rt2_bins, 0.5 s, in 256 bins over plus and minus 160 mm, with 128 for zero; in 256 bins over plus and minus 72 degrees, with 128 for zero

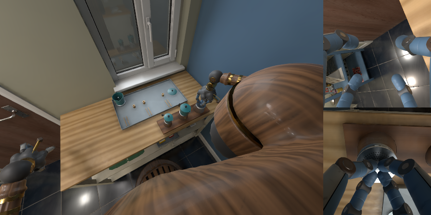R 401 -593 114, 0 0 -100, 70 72 0, 8, tips 0 -13 179, 13 2 180, 0 14 180, -14 1 179. L 560 577 154, 59 40 -70, 28 -92 -29, 90, tips 0 55 179, 54 0 179, 0 -55 179, -54 0 179. Base. Head -29 57. Camera 94 -34 858, 48 -26 -83, -48 -88 0

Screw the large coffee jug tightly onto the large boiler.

0 127 128 131 128 128 128 216 128 119 128 136 127 128 128 137 128 119 127 128 128 128 128 128 128 128 138 128 128 128 128 128 128 128 128 128 128 128 128 128 128 128 128 128
